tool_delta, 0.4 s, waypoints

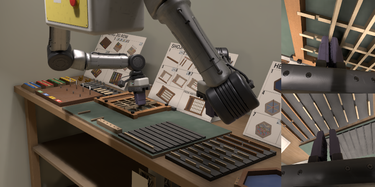R 229 425 1296, 0 100 1, -93 0 -36, 9. L -3 534 1771, 12 97 -19, -57 22 79, 4. Base. Camera 581, 0 27 96, 100 1 0

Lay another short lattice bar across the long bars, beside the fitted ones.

R500499500500500500501 L500496504474499500496 B500500500
